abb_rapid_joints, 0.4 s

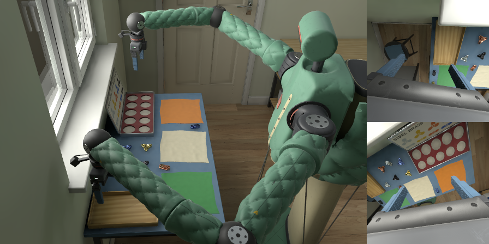R joints 102 45 -91 92 99 -97 47, 844 -266 413, 0 0 -100, 0 -100 0, 110. L joints 89 64 -81 98 90 -97 34, 781 468 319, 0 0 -100, 0 -100 0, 110. Torso joints 639. Base. Camera 428 1174 1217, 10 -77 -63, -99 -14 2
T_ROB_R: MoveAbsJ [102.5,45.3,-90.8,91.6,98.7,-97.5,46.9], vmax, fine, tool0;
T_ROB_R: g_MoveTo 110.0;
T_ROB_L: MoveAbsJ [88.7,64.2,-81.3,98.2,90.2,-97.3,33.9], vmax, fine, tool0;
T_ROB_L: g_MoveTo 110.0;
Set_torso [639.4];
Set_base [0.0,0.0,0.0];

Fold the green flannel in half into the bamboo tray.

T_ROB_R: MoveAbsJ [102.2,45.5,-90.7,93.3,98.3,-96.9,48.3], vmax, fine, tool0;
T_ROB_R: g_MoveTo 107.0;
T_ROB_L: MoveAbsJ [88.4,64.4,-81.2,99.2,90.0,-96.8,34.7], vmax, fine, tool0;
T_ROB_L: g_MoveTo 107.0;
Set_base [0.0,-0.2,0.0];
